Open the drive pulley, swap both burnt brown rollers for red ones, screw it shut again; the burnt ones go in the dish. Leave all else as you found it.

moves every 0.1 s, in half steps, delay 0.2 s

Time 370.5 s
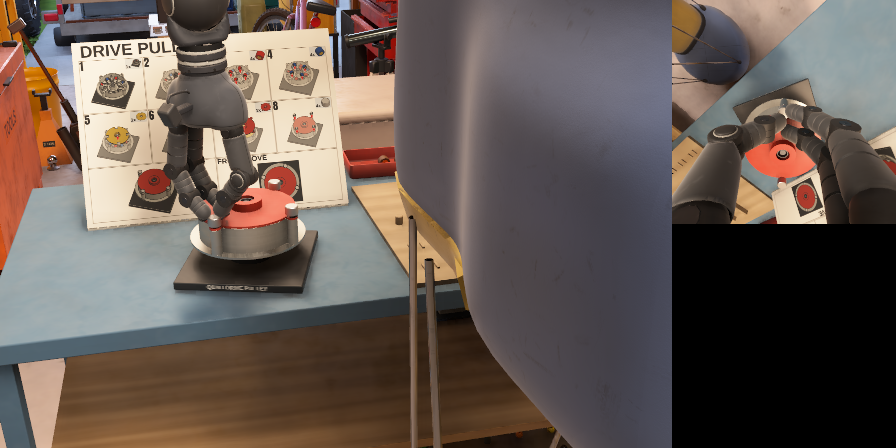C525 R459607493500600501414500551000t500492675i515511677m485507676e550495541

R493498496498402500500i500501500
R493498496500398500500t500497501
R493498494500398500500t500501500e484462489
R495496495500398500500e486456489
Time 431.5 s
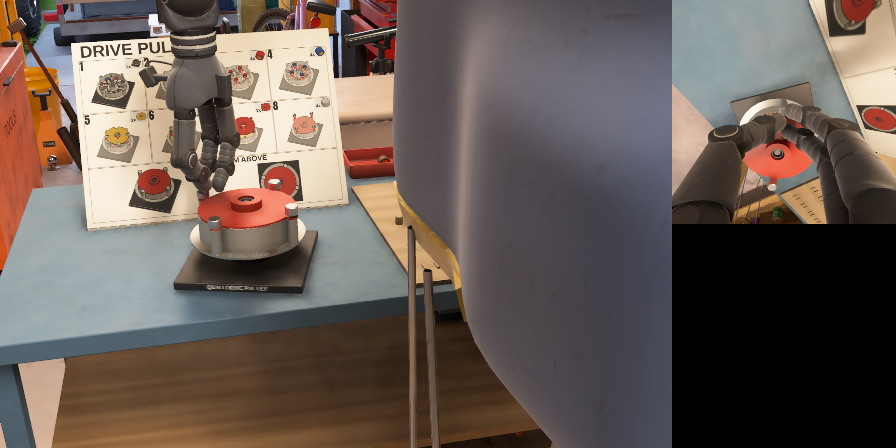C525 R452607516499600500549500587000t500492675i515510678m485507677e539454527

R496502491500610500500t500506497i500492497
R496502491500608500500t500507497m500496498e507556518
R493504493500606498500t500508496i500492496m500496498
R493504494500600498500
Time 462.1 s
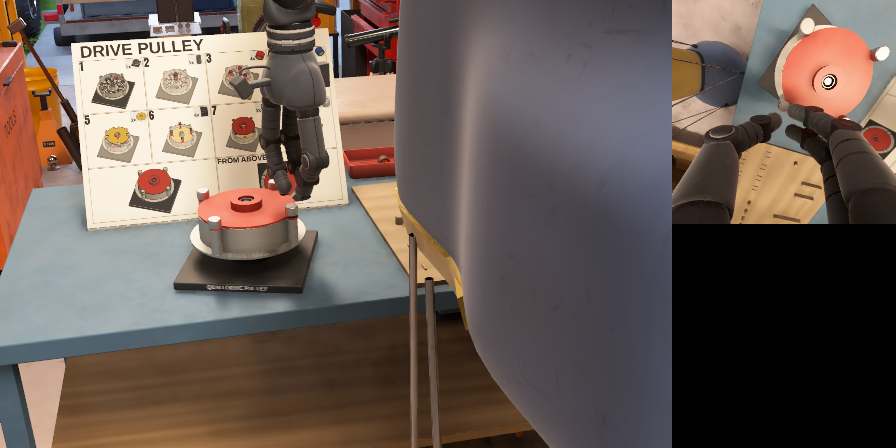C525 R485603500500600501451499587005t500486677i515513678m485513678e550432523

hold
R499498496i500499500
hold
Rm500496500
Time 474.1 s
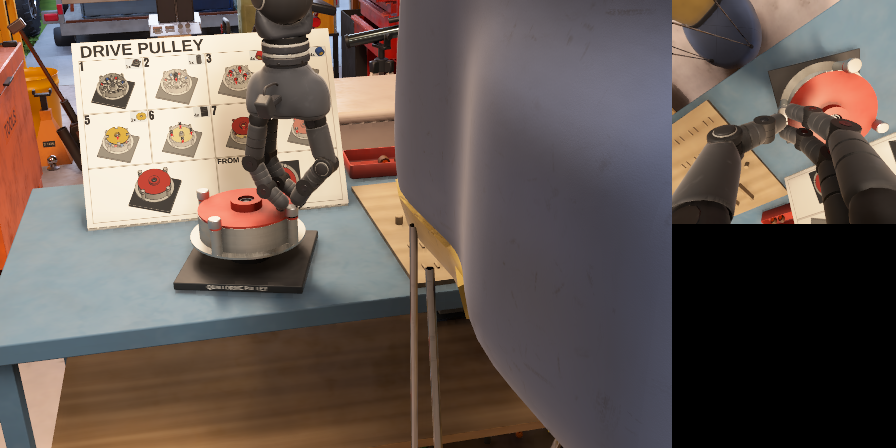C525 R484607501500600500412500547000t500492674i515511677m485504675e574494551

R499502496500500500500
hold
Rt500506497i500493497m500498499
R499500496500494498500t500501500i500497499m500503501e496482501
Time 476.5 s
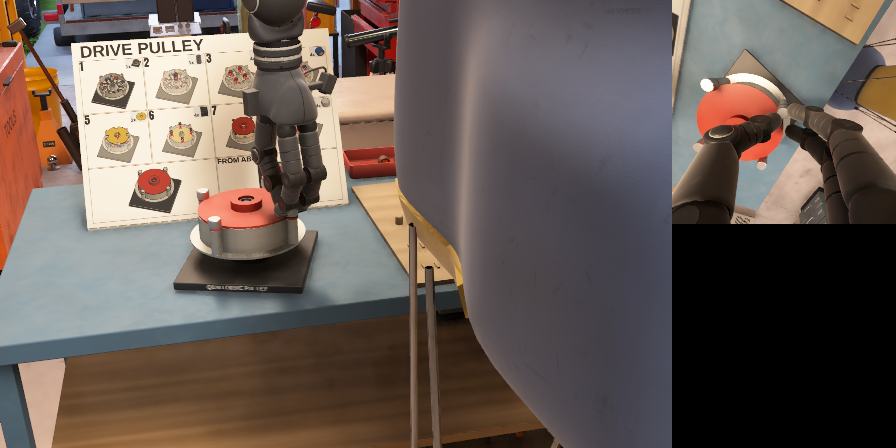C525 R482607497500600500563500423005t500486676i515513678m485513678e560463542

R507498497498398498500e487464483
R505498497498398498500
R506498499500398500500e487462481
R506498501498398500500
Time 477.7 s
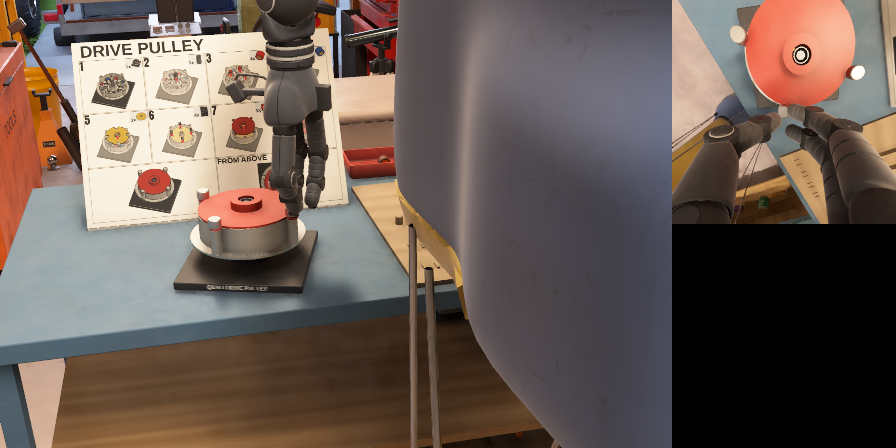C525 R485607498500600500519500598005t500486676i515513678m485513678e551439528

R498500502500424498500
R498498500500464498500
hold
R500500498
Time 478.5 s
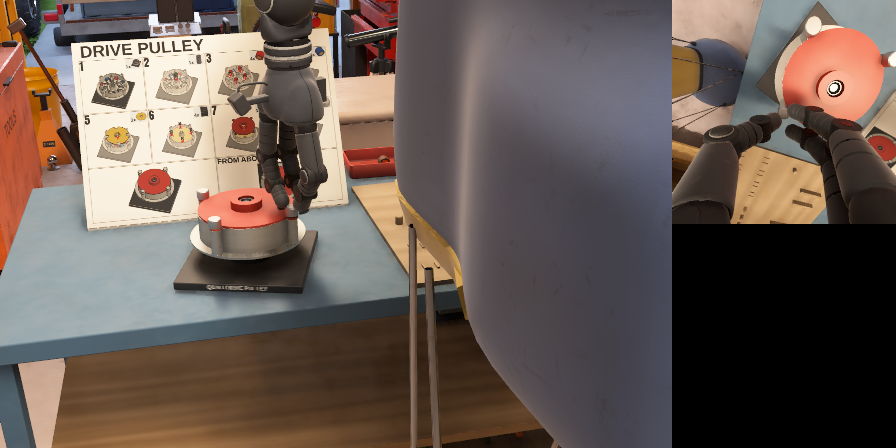C525 R485607500500600501449500586005t500486676i515513678m485513678e545433522

R501500496500520500500t500499500m500495500e526534534
R501500496500536500500t500503499i500497499m500499499
R501500494500562500500t500505498i500496498m500499498
R502498492500586500500i500495499m500499499
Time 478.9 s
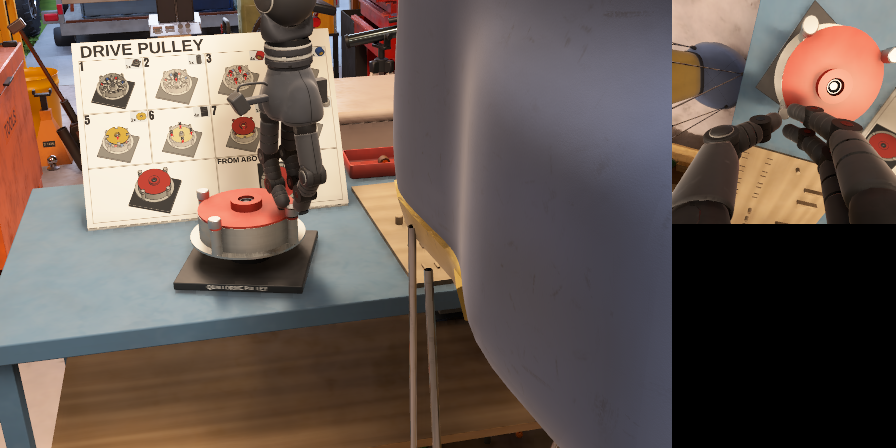C525 R485607500500600501452500588003t500486676i515513678m485509678e549436526

R502500490502598500500
R500500490502600500500
R498500489502600500500e514536523
R498500489502600500500
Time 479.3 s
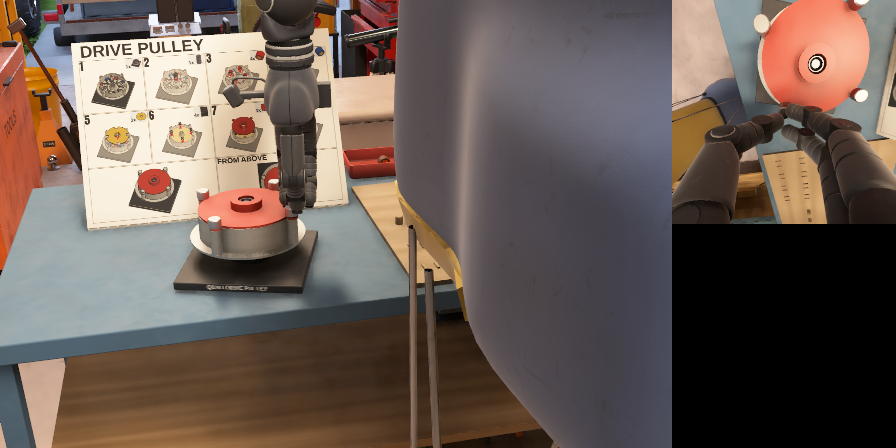C525 R485607499500600500500500600000t500489675i515511678m485507677e553443532

R496502489500600500500i500498499
R494502491500600500500t500502500i500498499m500499500
R494502491500600500500t500503500i500497499e511540518
R493502493500600500500t500503499i500496499m500498499
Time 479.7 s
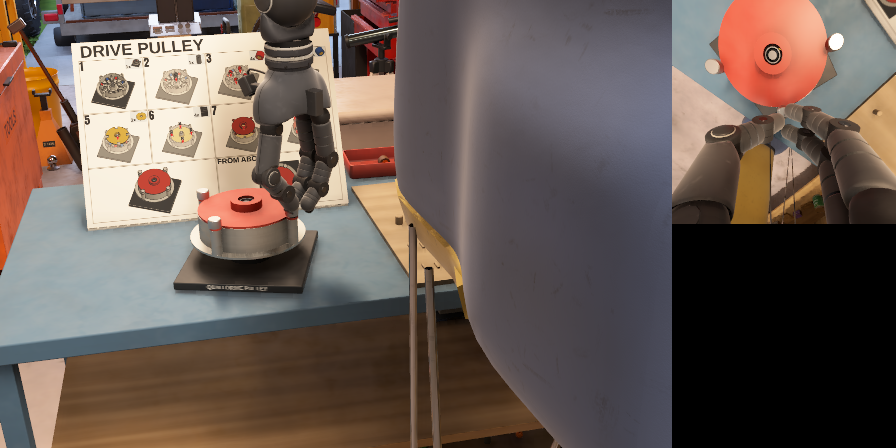C525 R485607498500600501567500574000t500490675i515510678m485507677e557451537

R491502492502600500500t500504499m500498499
R491502494502600498500t500504498i500495498m500497499
R491502496500602500500t500505498m500497499e507542514
R492502498500604500500i500494498e511540515
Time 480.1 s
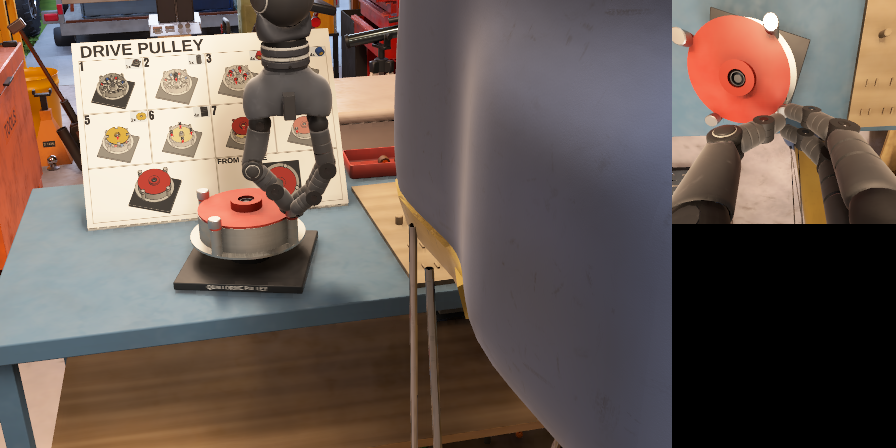C525 R483607497500600501600500501000t500491675i515510677m485506676e560459540

R492502500500604500500t500506497i500493497m500497498e511546515
R494502501500604500500t500507497e513544515
R494502501502602500500t500508496i500492497m500496498e512532513
R495502503502596500500t500509496e503520505
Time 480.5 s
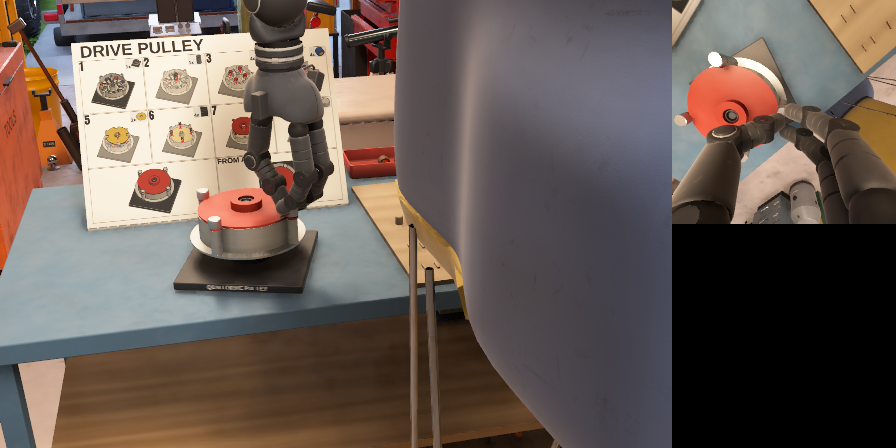C525 R482607497500600500574500433000t500491675i515510677m485504676e562467543

R497502504502590500500
R499502504500594500500e511530508
R499502504500600500500i500491496
R501502504502602500500
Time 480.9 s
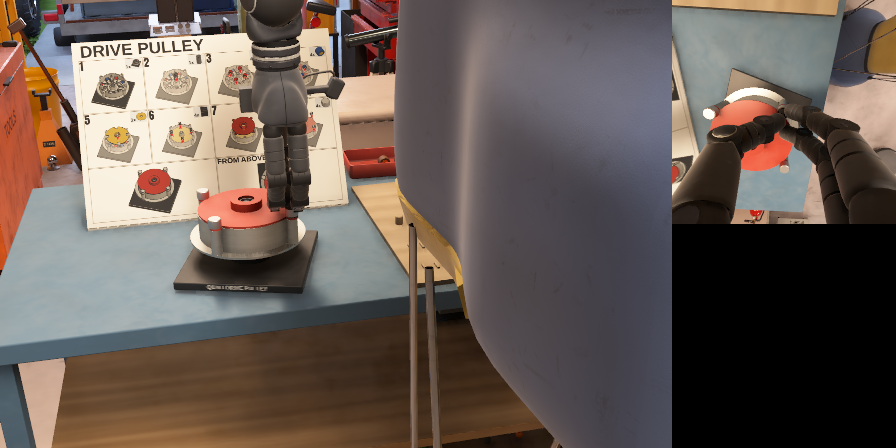C525 R481607498500600501513501401000t500491675i515510677m485504675e563471545

R504502503502602500500e516540511
R504502503502600500500
R506502501500600500500
R506502501500600500500e518534510
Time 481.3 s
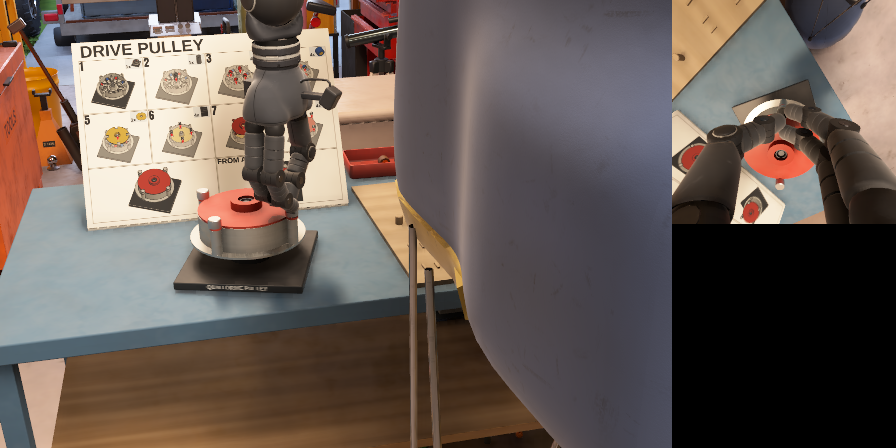C525 R481607500500600501443500418000t500491675i515510677m485504675e567478547

R508502500502600500500
R507502497502600500500
R507502495500600500500e513534505
R507502495500600498500
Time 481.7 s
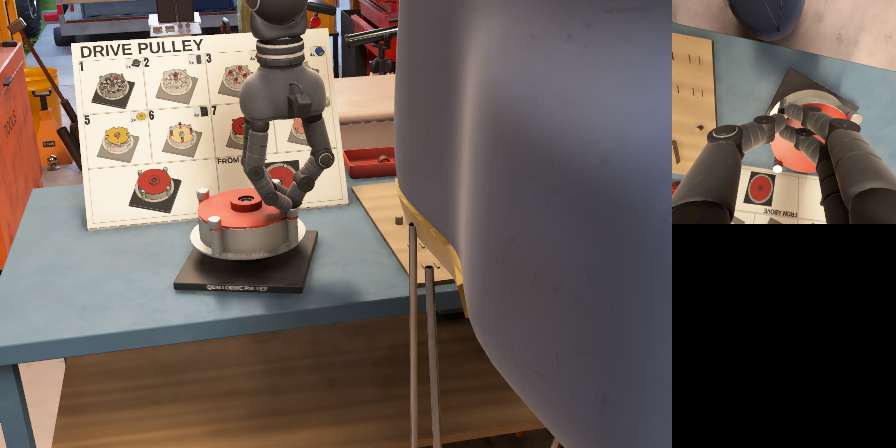C525 R482607501500600500405500468000t500491675i515510677m485504675e570485549

R507502493500598498500
R504502493500568500500
R501502494500528500500
hold
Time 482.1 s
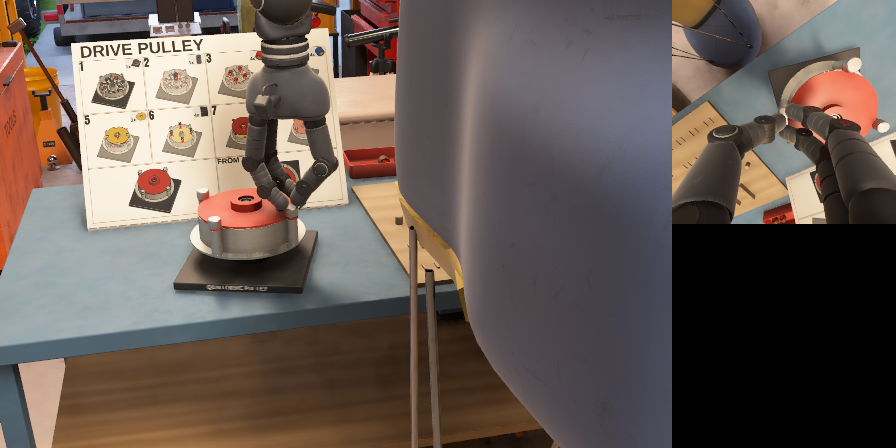C525 R484607501500600500412500548000t500492675i515511677m485504675e573492550

R499502496500500498500
Ri500490496
Rt500505497i500492497m500498499e496488499
R499500496500494500500t500499500i500497499m500504501e496474499
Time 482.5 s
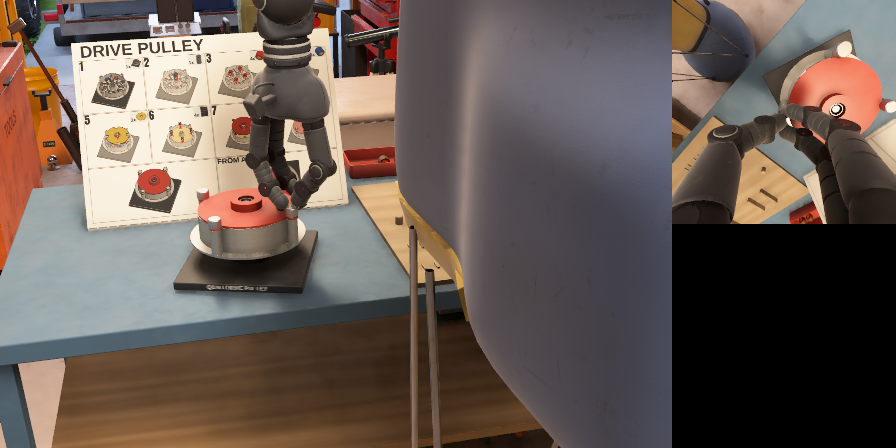C525 R484607501500600500419500558000t500492675i515511677m485504675e574493550

R499498496500478500500t500495501i500501500m500508502e495476497
R496498497500456500500t500494502i500502500m500508502
R495498497500432498500i500502501
R492496498500412498500e487472495
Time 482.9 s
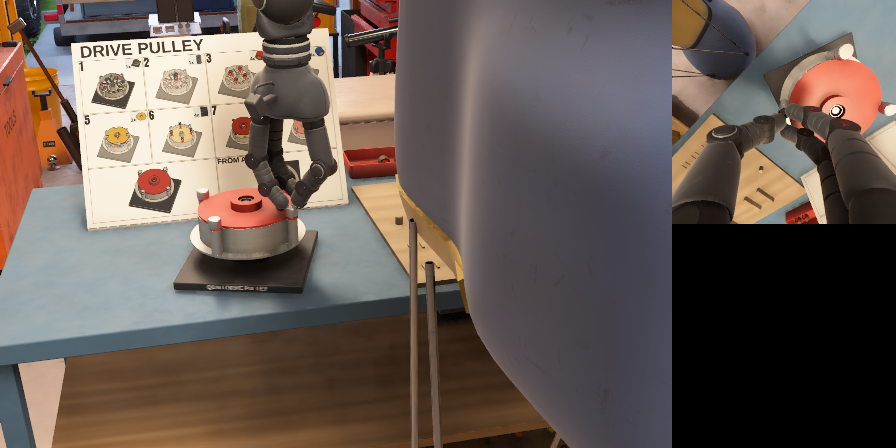C525 R484607501500600500417500556000t500491674i515511678m485506676e572489550

R492500498498404500500e487468493
R491498496498402500500
R493498494500402500500
R493496494500400500500e486470491
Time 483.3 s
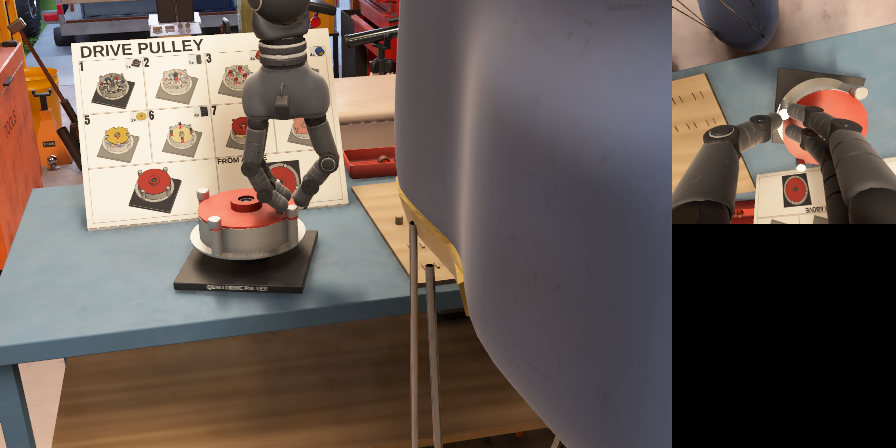C525 R483607501500600500400500497005t500486676i515513678m485512678e570483549

R493498494498400500500e487466491
R496498491498398500500e484468489
R496496491500398500500e484470489
R496498489500398500500e484472489
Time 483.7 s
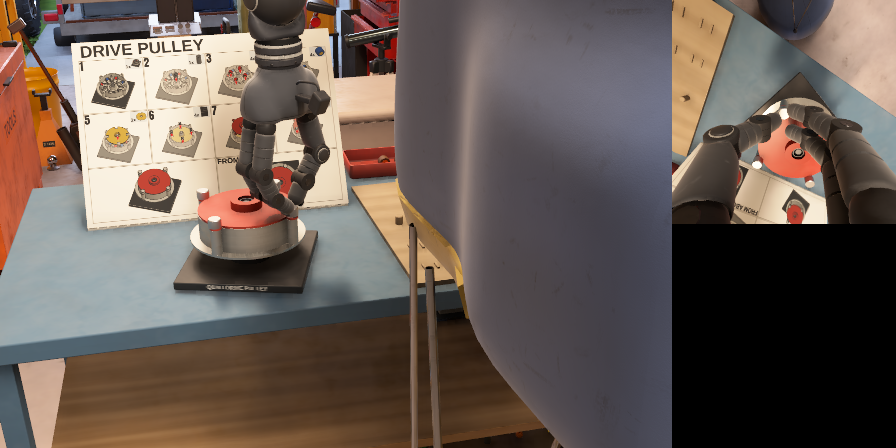C525 R482607500500600500428500431005t500485676i515513679m485513678e566476547

R498498491498398500500e488468489
R500498492498398500500e486466487
R502498490500398500500e486466487
R502498490500398500500e488466487
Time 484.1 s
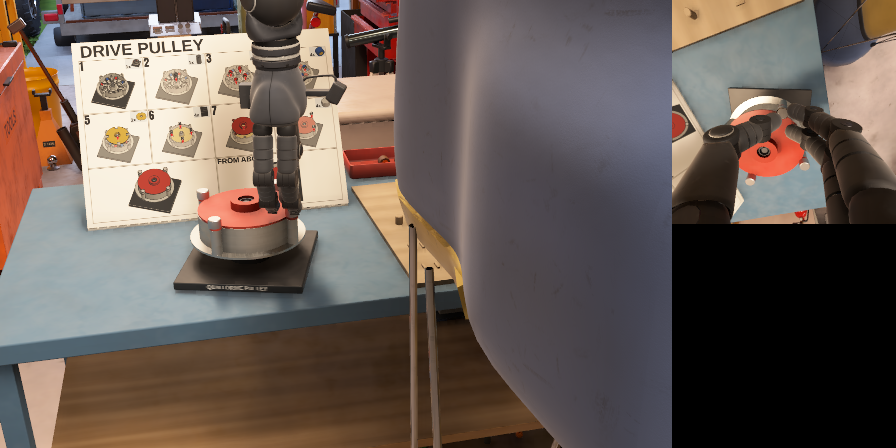C525 R481607498500600500495500400005t500485676i515513679m485513678e563469544

R502498492498398500500e487464485
R506498493498398500500
R506498493500398500500
R507498495500398500500
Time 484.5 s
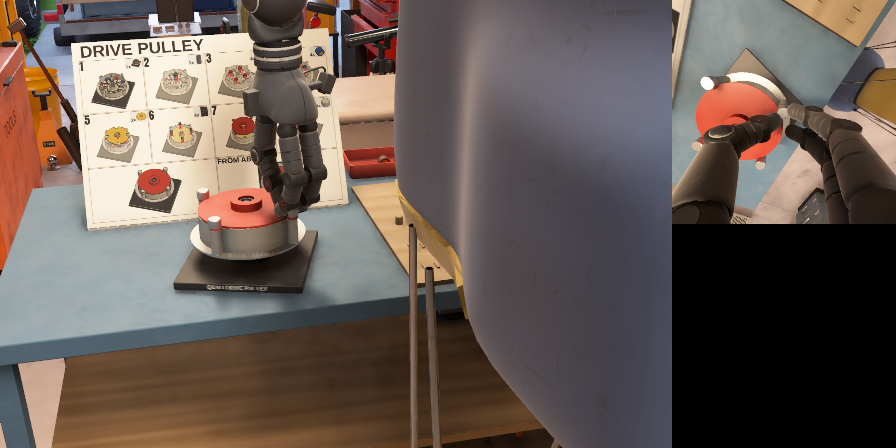C525 R482607497500600500565500424005t500485676i515513679m485513678e559461541

R505498497498398500500e489466484
R506498499498398500500
R506498499500398500500
R506496501500398500500e484460476
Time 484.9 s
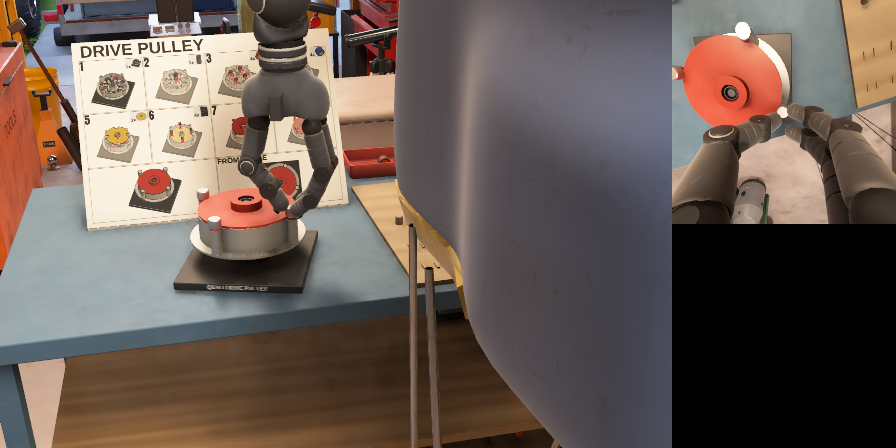C525 R483607496500600500599500489005t500485676i515513679m485513678e557453537

R506496501500398498500
R504496503498398498500
R503498505498398500500
R501498504498398500500e484470476
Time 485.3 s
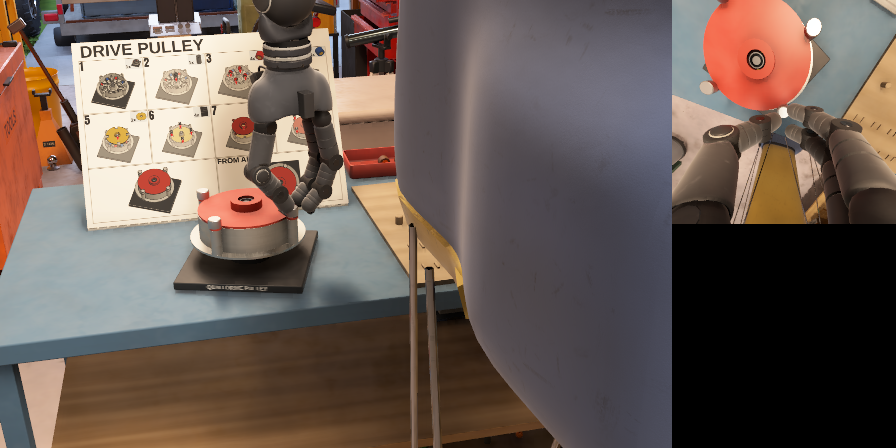C525 R485607497500600501580499560005t500485676i515513679m485513678e553444532

R501500504500398500500
R499500504500398500500e477470471
R497498505498398500500
R497500505498400498500i500499499
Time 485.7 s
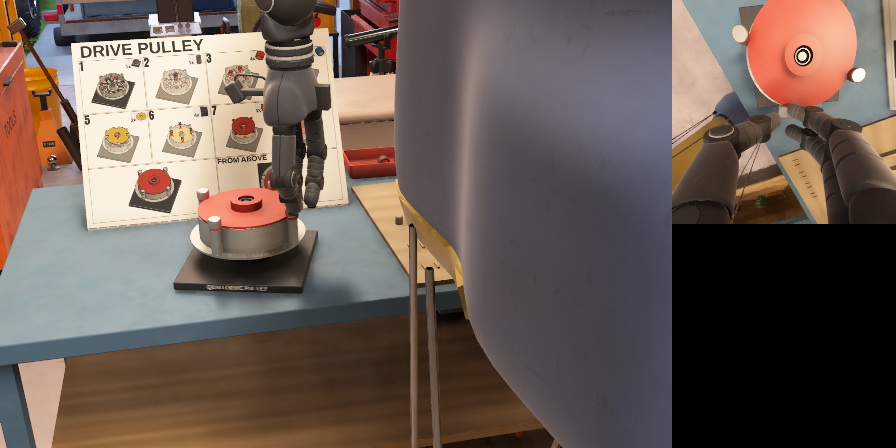C525 R485607498500600501517499599005t500485676i515513679m485513678e549437526

R497500504500428500500
R498500500500468500500
hold
hold
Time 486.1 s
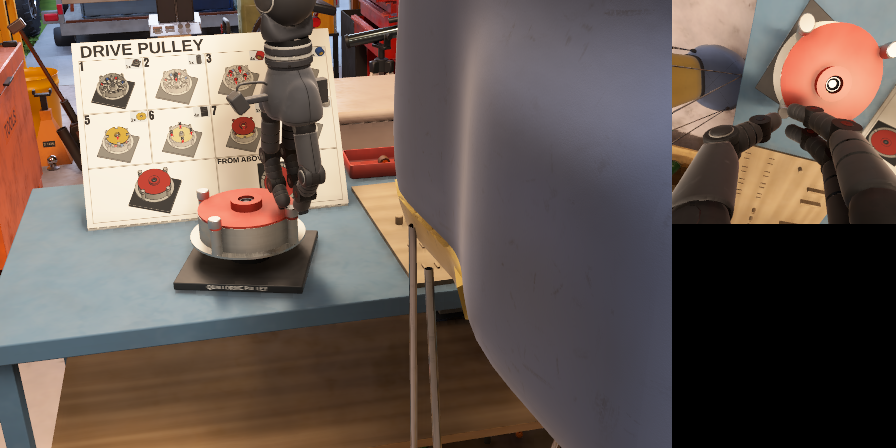C525 R485607500500600501452499588005t500485676i515513678m485513678e545432520

R501498496500504500500m500496500
R501498496500506500500i500501500e511516516
R501500496500518500500m500496500
R501500496500536500500t500501500i500499500m500500499
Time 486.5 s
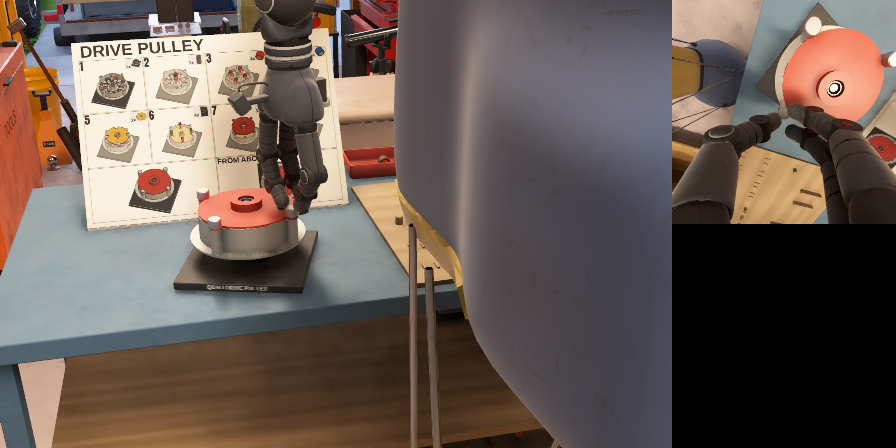C525 R485607500500600500450500587005t500485676i515513678m485512678e544432520

R501498494502562500500t500505498i500496499m500498499
R502498492502586500500
R502500490500596500500e522536531
R500500490500598500500
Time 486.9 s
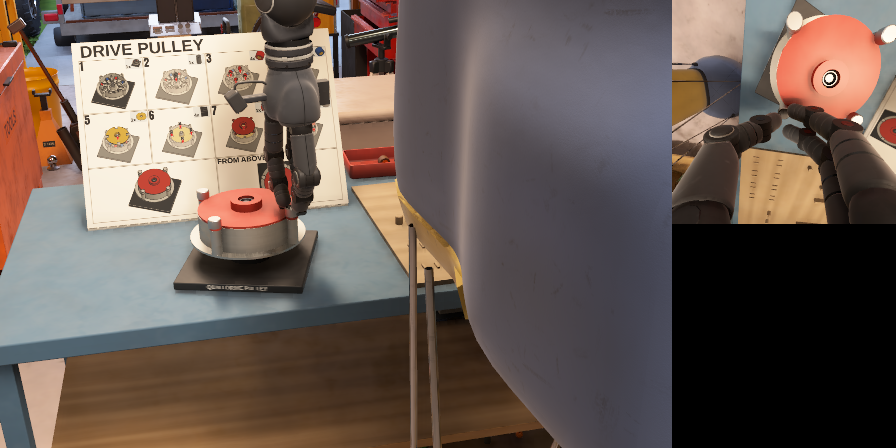C525 R485607499500600500474500597002t500486676i515513678m485509677e548436525

R498500489502600500500
R498500489502600500500
R496500491502598500500e514536523
R494502491500598500500t500501500i500498500m500499500e512538521
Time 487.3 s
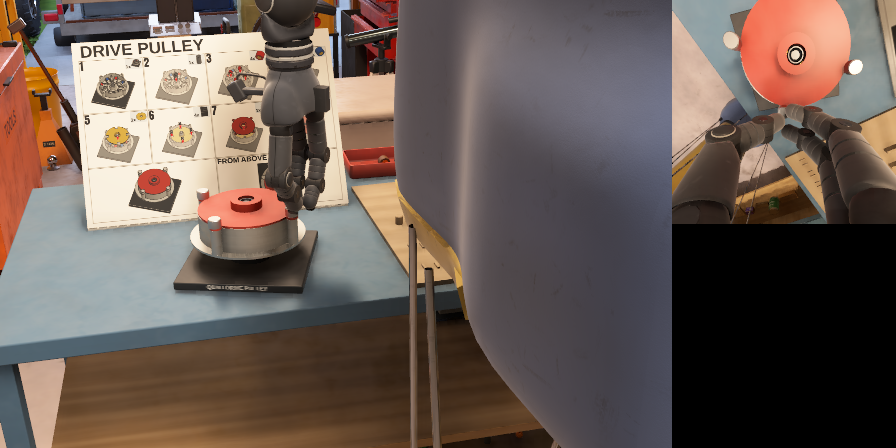C525 R485607498500600500545500589000t500490674i515511677m485507677e553443531

R494502491500598500500i500499500e512540521
R493500493502600500500
R493502494502600500500
R491502496500600500500
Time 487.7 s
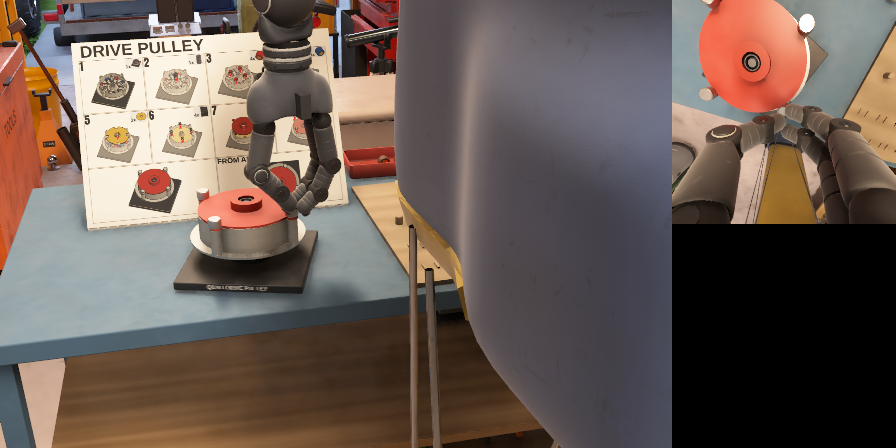C525 R484607497500600500593500537000t500491674i515510677m485507677e556450536

R492502498500600500500i500499500e513542519
R492502500500602500500t500502499i500498499m500499499e509538514
R491502502502604498500t500503499m500498499
R493502503502604498500t500504499i500497499
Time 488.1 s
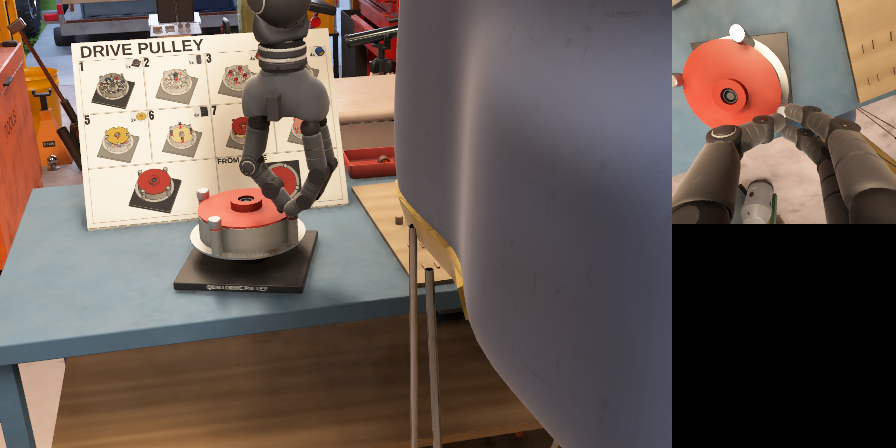C525 R483607496500600500594500465000t500490675i515510677m485506677e559459540

R495502503502602500500t500505498m500498499
R499502506500602500500i500496499m500498499e517540516
R499502506500604500500t500506497i500495498m500497499
R501502504502604500500t500507497
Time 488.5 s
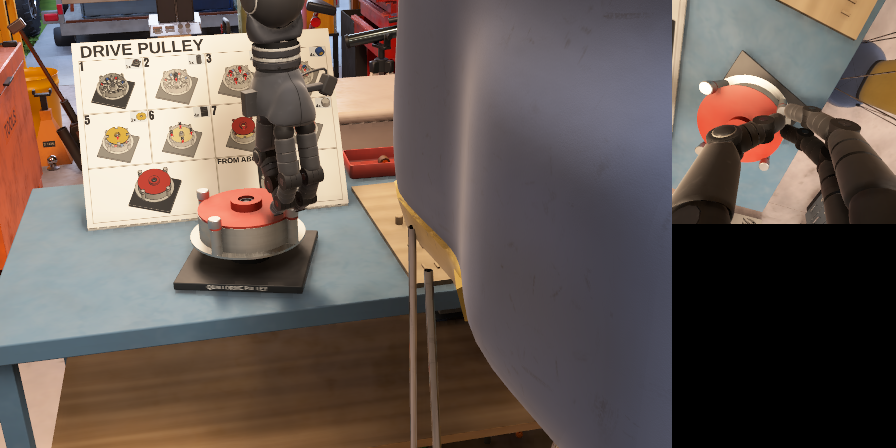C525 R481607497500600501544501410000t500490675i515509677m485505676e562467543

R501502504502604500500i500494498m500497499e518538514
R504502503500602500500t500508496i500493497m500496498
R505502503500600500500t500508496
R506502501502600498500e516538511
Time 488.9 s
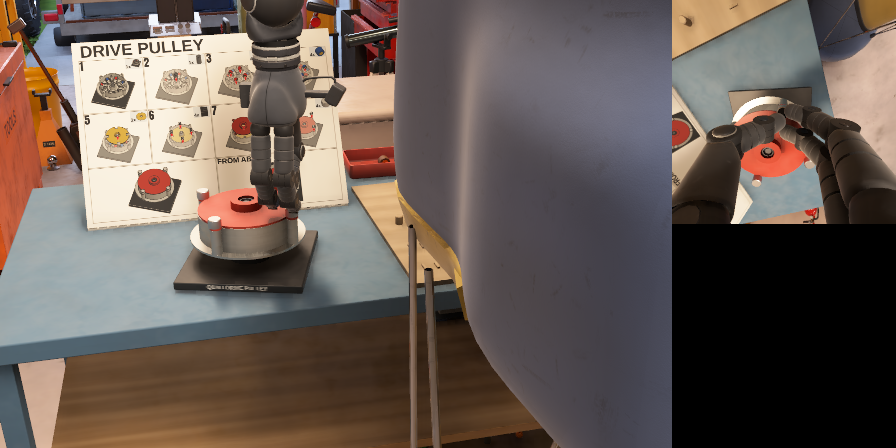C525 R481607499500600500469500405000t500491675i515510677m485504676e565474546

R506502501502600498500
R506502499500598498500e514532509
R506502499500598500500
R507502497502598500500
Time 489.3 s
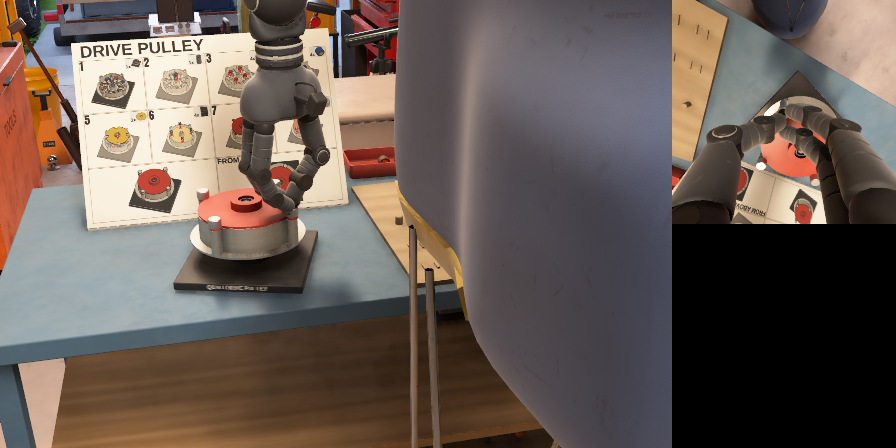C525 R482607500500600501418500443000t500491674i515511677m485504675e569482548

R507502495502598500500e511534504
R507502495500600500500
R505502495500588498500
R503502495500550498500
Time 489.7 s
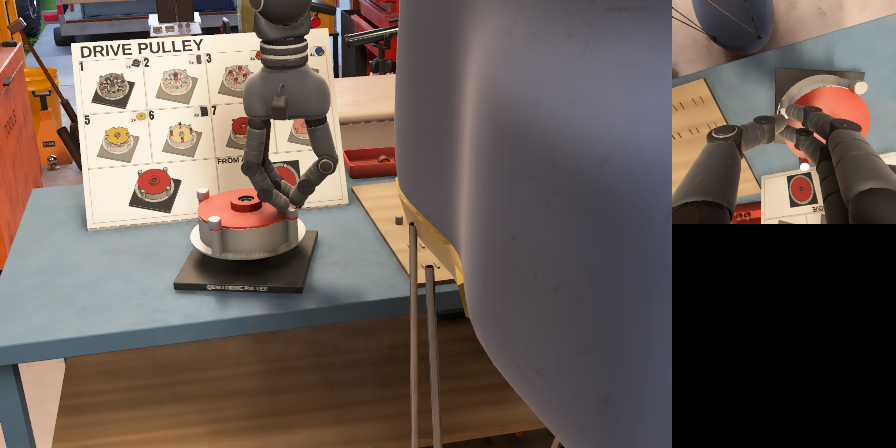C525 R483607501500600500402499521000t500492674i515511677m485504675e572488550

R501502496
hold
hold
R501500496t500507497e494484501
